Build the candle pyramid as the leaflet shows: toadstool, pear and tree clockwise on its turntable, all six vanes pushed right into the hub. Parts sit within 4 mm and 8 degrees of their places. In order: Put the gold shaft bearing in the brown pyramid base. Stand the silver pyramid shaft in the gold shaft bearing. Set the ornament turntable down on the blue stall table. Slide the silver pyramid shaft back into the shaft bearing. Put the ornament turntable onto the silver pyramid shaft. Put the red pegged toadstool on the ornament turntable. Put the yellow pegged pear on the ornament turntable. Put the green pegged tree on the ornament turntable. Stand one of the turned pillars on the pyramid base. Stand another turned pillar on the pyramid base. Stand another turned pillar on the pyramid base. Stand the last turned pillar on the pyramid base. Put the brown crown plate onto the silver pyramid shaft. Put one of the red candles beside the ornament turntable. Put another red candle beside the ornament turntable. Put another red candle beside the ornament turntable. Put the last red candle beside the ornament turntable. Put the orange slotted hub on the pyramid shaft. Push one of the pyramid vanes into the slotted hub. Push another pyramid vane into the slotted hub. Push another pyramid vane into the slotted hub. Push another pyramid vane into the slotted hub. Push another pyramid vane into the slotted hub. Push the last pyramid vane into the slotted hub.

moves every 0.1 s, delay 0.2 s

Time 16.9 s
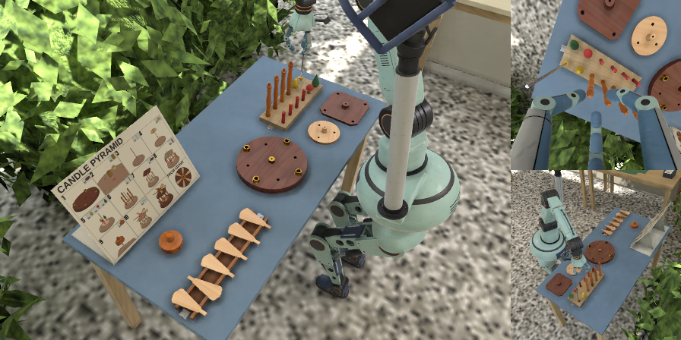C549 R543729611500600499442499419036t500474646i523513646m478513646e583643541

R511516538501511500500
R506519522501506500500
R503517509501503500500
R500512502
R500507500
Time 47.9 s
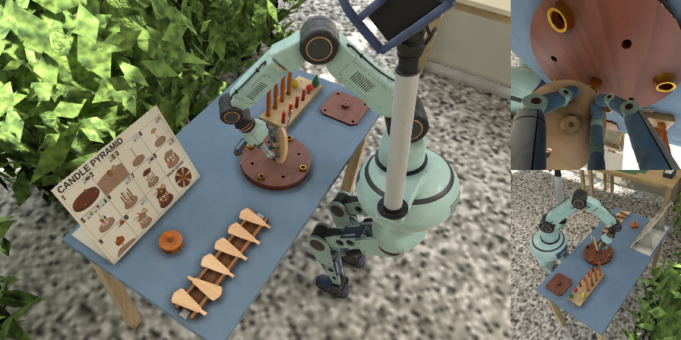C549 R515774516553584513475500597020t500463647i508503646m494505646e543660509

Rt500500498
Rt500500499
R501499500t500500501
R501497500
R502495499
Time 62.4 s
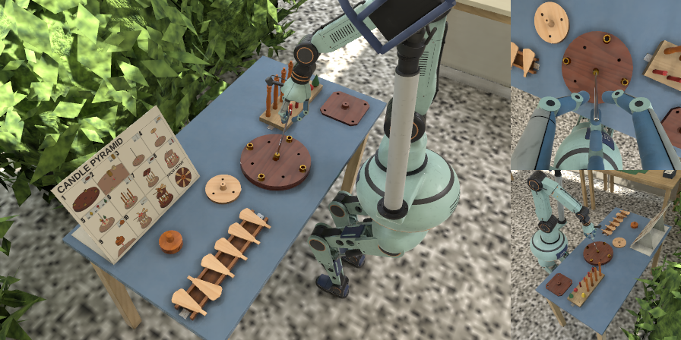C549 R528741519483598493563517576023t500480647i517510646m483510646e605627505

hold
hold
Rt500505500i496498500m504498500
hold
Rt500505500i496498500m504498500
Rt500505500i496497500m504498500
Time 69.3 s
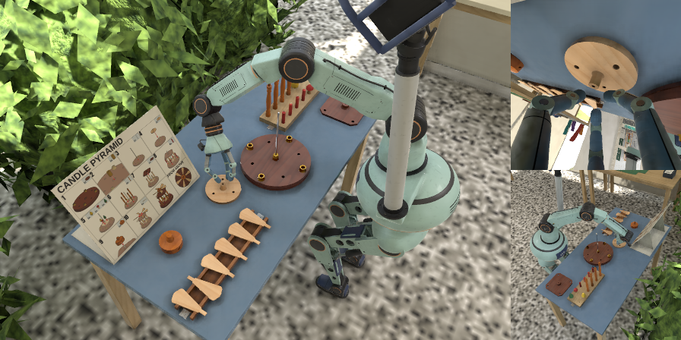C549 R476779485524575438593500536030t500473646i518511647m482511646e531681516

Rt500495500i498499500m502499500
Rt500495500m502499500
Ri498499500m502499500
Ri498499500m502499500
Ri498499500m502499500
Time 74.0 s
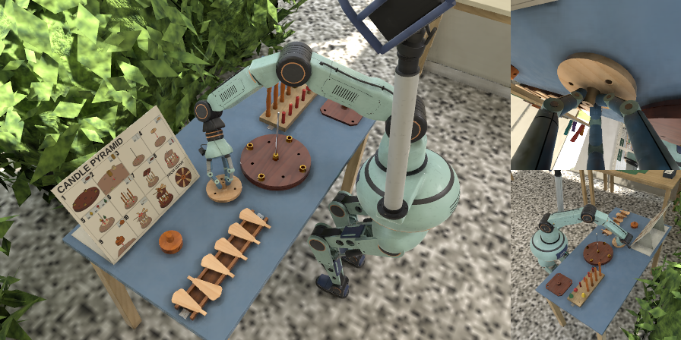C549 R476784485524574437593500536010t500475652i508502646m495502645e530684516

R500497500
hold
hold
hold
R502491501
R504480503
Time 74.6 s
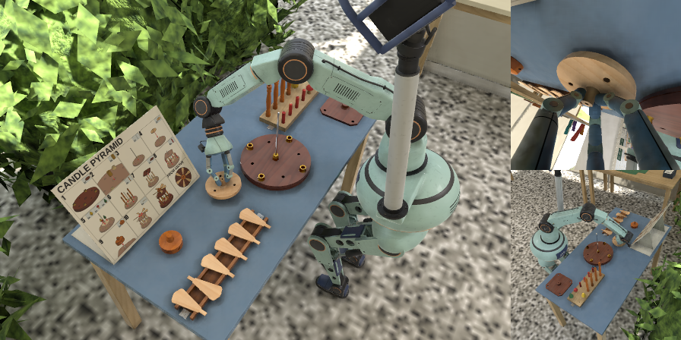C549 R476781485524574437593500536010t500474652i508502646m495501645e531683516

R507466505500501501500
R510456506501503501500
R514449507501504501500
R518446509501505501500
R522446512501505501500
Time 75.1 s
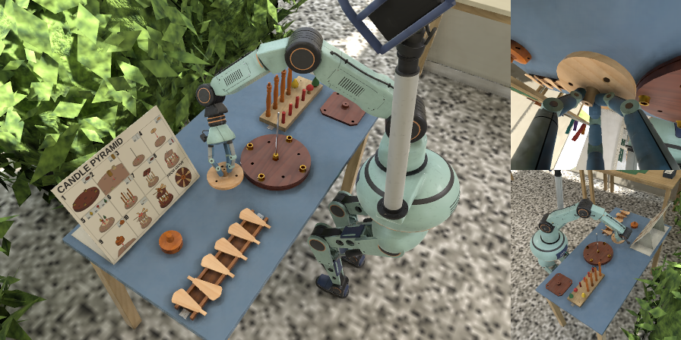C549 R480765488521575437595501533010t500474652i508502646m495501645e540667517

R526448514502505501500
R529451516502506501500
R532454519501506501500
R536457522501506501500
R538461525502506501500
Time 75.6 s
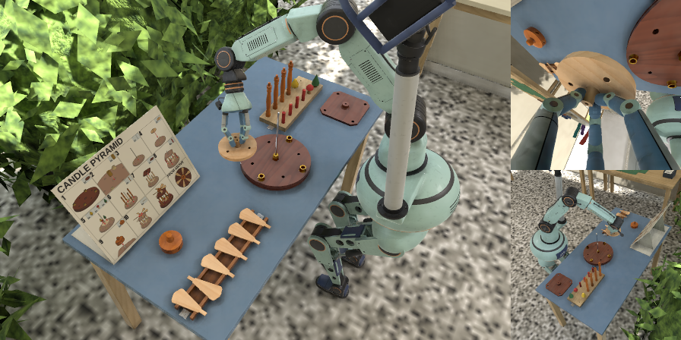C549 R493737495511577438598504522010t500474652i508502646m495501645e562644517

R542466527502506501500
R543474528502506501500
R541486527502505501500
R536498523502503500500
R523507515501502499500
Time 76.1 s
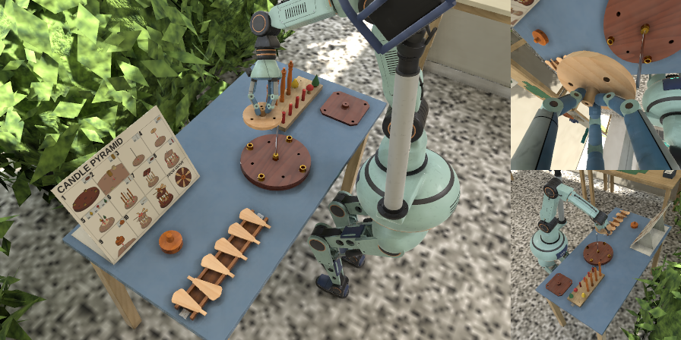C549 R514719510500579439599507510010t500474652i508502646m495501645e586632514

R511511508
R504511503
R501507501
R500503501
hold
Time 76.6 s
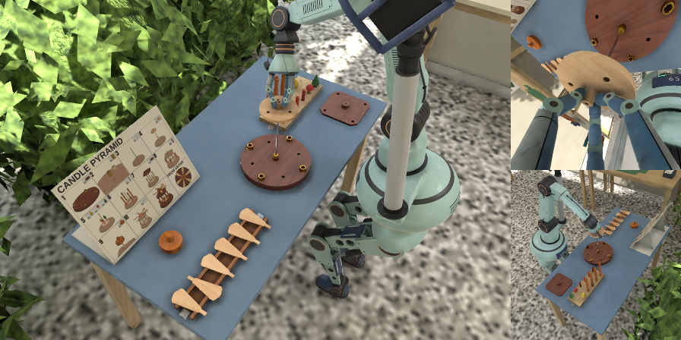C549 R523723516499580440600506507010t500474652i508502646m495501645e589631514

hold
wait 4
R500501500501500501500
R501503500502500501500
R501504499
R500504499
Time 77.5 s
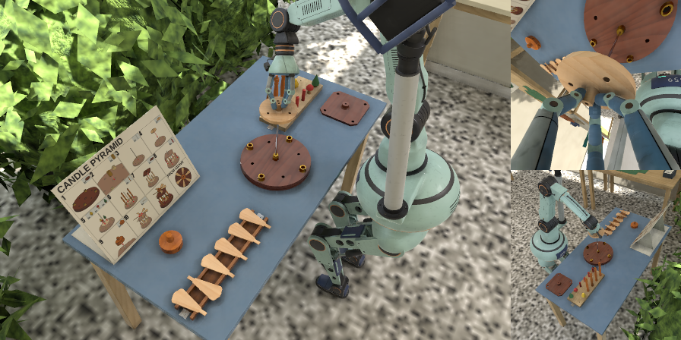C549 R522724516499581441600507507010t500474652i508502646m495501645e589631514

R500504500
R500503500
hold
R500500500
hold
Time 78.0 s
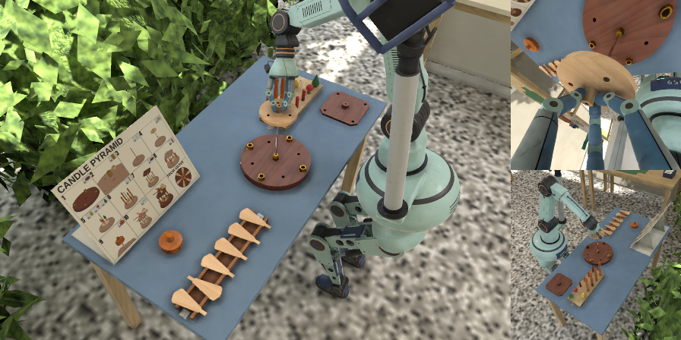C549 R523726516499581442600507507010t500474652i508502646m495501645e588631514

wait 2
R500502500
R500503500
R500503500
R500504500
R500510500
R500517501
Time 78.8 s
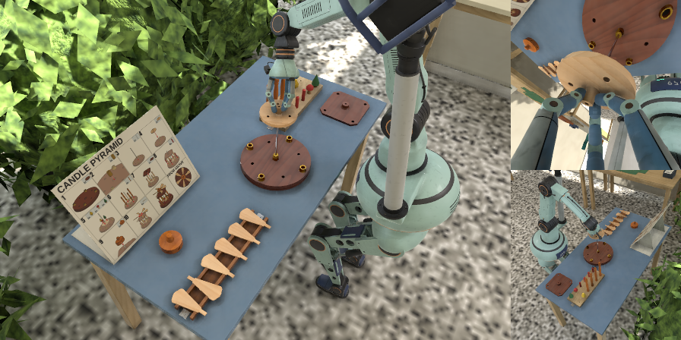C549 R523727516499581442600507507010t500474652i508502646m495501645e588631514

R500523501
R500527500
R500528500
R501528500
R501528500
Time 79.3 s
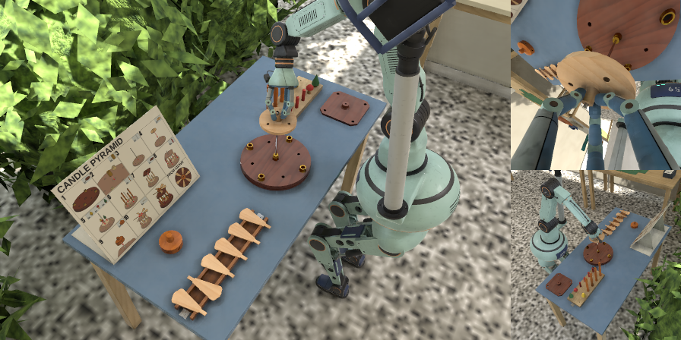C549 R523738516499581441600507507010t500474652i508502646m495501645e582634518

R500528500
R500528500
R500528500
R500528500
R500528500
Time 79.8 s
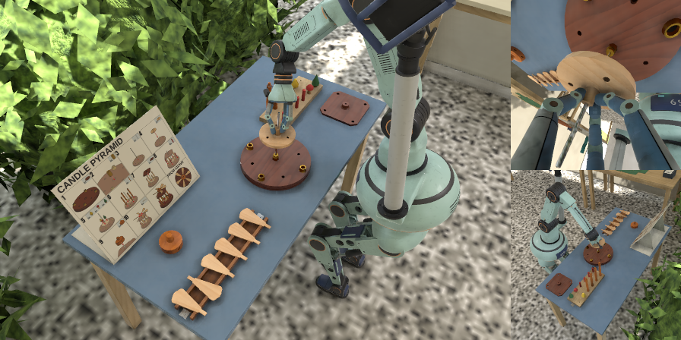C549 R523754516499581441600507507010t500474652i508502646m495501645e573639523

R500528500
R500527501
R500524501
R500520500
R501514500
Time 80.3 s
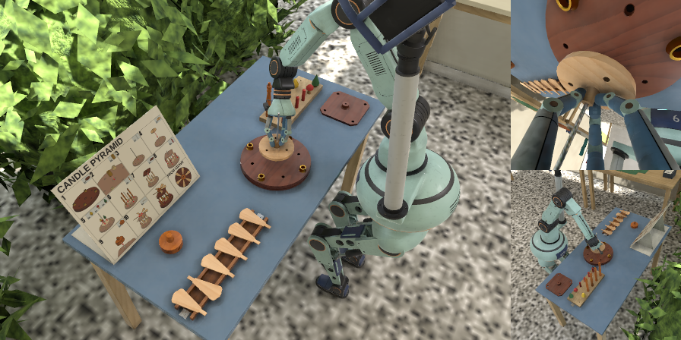C549 R523769516499581441600507507010t500474652i508502646m495501645e565647528

R500509500
R500505500
R500502500
hold
hold
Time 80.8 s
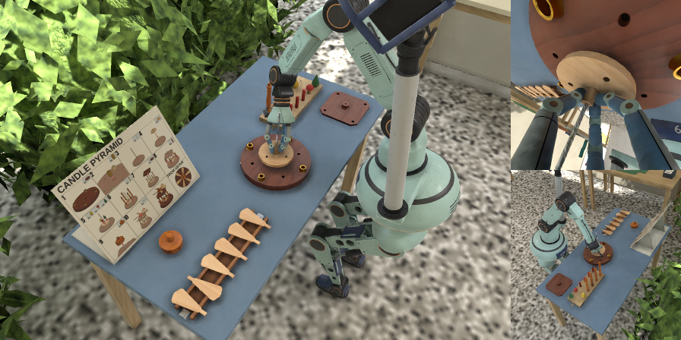C549 R523775516499581442600507507010t500474652i508502646m495501645e562649530

hold
Rt500495498i504502500m496502500
hold
Rt500495498i504503500
Rt500495498i503503500m495504501
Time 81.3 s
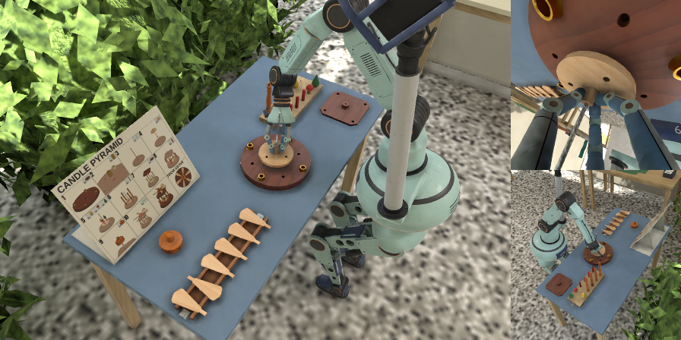C549 R523775516499581442600507507013t500472651i509502645m494502644e562649530

Rt500495498i500502501m495504502
Rt500495498
Rt500496498i498501501m497502501
hold
Rt500499500
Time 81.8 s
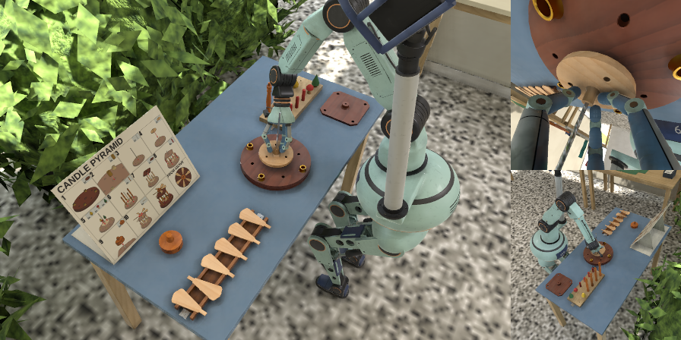C549 R523775516499581442600507507025t500464648i511505646m488506646e562649530

Rm500501500
Rt500501500
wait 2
R502496503
R503492506
R503486510
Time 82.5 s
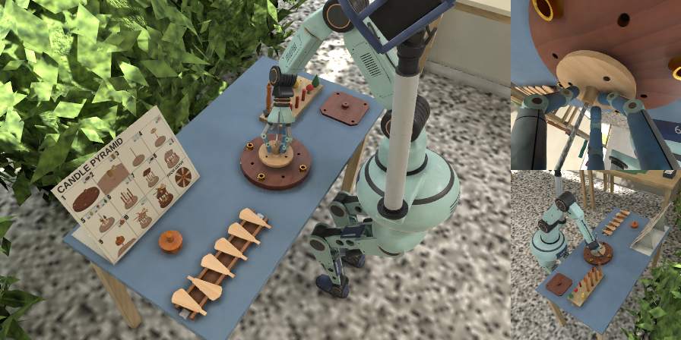C549 R523775516499581442600507507026t500464647i510506647m487508646e563649530

R502483512
R501484512
R500487510
R500493505
hold
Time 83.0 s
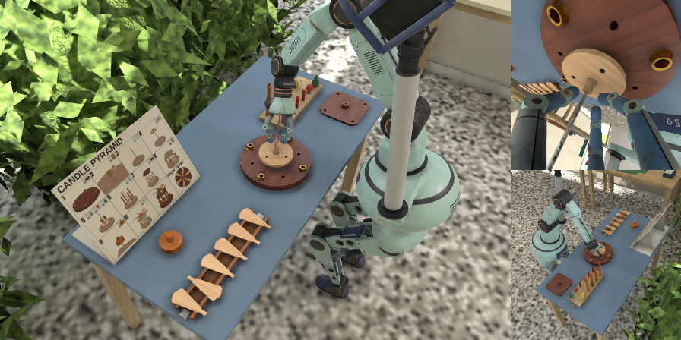C549 R524767522498581442600507507026t500464647i510506647m487508646e567645530

R500500500
hold
R500499501t500507499i513507500m487507500
R502492506i515509500
R505484514501499500500t500505500
R512479527503498499500t500502500
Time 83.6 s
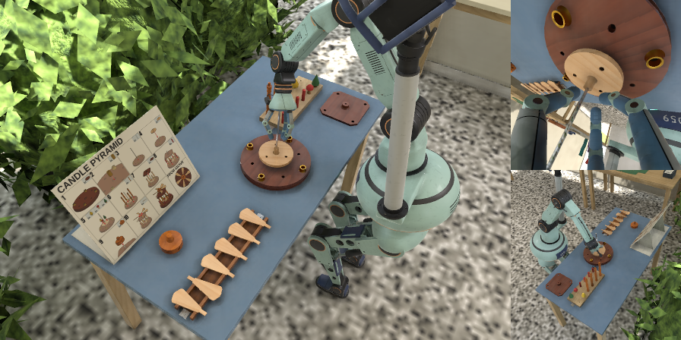C549 R524764524499581442600507507035t500469646i518510647m479512646e568645530

R518479539505496498500
R522484550508494498500
R524490554510493497500
R525495557511492496500
R525500558513491496500
